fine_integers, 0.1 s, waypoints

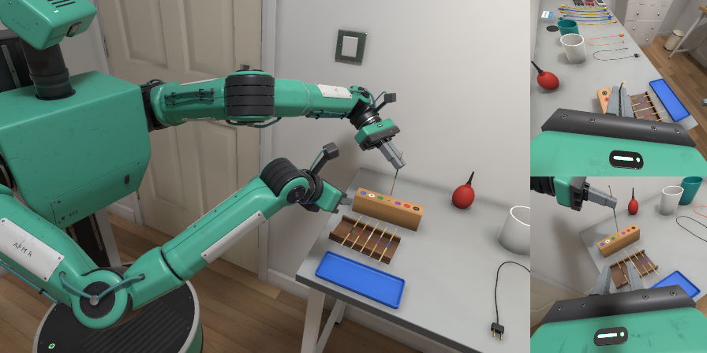R 644 309 961, 23 82 -52, 96 -27 1, 30. L 702 508 979, 83 -26 -50, -30 -95 0, 2. Camera 896 -322 1441, -50 67 -55, 79 61 2
64354,30925,96067,-18488,-14085,-10403,2968,70234,50776,97875,25661,-4030,14830,167

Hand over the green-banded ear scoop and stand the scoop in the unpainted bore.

64344,30942,96087,-18480,-14090,-10405,2968,70153,50814,97648,25669,-3995,14821,4
